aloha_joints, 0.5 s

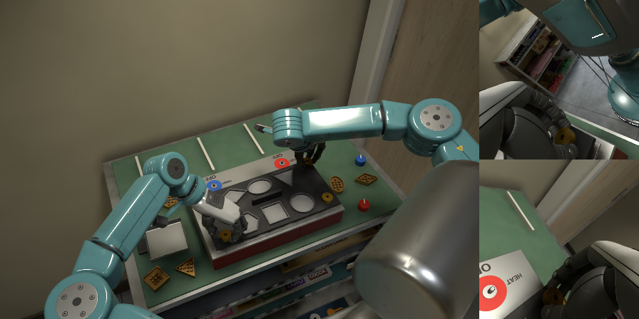R joints 120 4 -105 72 83 -108 132, 591 -88 936, 0 -1 -100, 34 -94 1, 17, tips 14 30 124, 24 62 125, 6 63 125. L joints 113 51 -94 97 132 -80 -74, 467 189 936, 0 -1 -100, 47 88 -1, 17, tips 16 -31 124, 24 -63 125, 6 -63 125. Torso joints 188. Base. Camera 14 309 1683, 64 -23 -73, -37 -93 -3
[1.974, 0.892, -1.643, 1.700, 2.299, -1.404, -1.292, 0.18, 0.016, -0.031, 0.124, 0.024, -0.063, 0.125, 0.006, -0.063, 0.125, 2.090, 0.067, -1.836, 1.261, 1.442, -1.892, 2.305, 0.18, 0.014, 0.030, 0.124, 0.024, 0.062, 0.125, 0.006, 0.063, 0.125, 0.188, 0.000, 0.000, 0.000]

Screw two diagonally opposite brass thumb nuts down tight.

[1.987, 0.922, -1.649, 1.750, 2.271, -1.345, -1.179, 0.18, 0.016, -0.030, 0.124, 0.024, -0.064, 0.125, 0.006, -0.064, 0.125, 2.101, 0.120, -1.826, 1.356, 1.407, -1.842, 2.250, 0.17, 0.014, 0.029, 0.124, 0.024, 0.064, 0.125, 0.006, 0.064, 0.125, 0.188, 0.000, 0.000, 0.000]
